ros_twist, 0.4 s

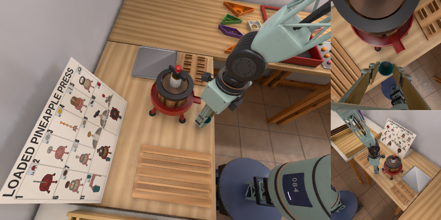R 566 -218 81, 1 2 -100, -69 -73 -2, 51. Base. Camera 746 74 680, -2 -45 -89, -99 -12 8

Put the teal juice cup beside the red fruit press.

twist: {linear: {x: -0.050, y: -0.145, z: -0.013}, angular: {x: 0.01, y: 0.00, z: 0.74}}
gripper: {position: 0.044}
cmd_vel: {linear: {x: 0.000, y: 0.000}, angular: {z: 0.000}}
